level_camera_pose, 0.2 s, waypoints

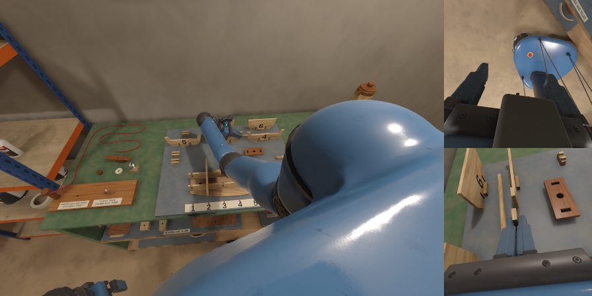R 95 706 621, 82 57 6, 8 -1 -100, 6. L -369 728 -58, 0 100 0, 79 0 62, 94. Base. Head -38 53. Camera 1658, 0 80 60, 100 0 0
R524676405582557506508499400006 L408682236500600500579500562094 B500500500 E500500

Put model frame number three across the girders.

R524677405582557506508499400000
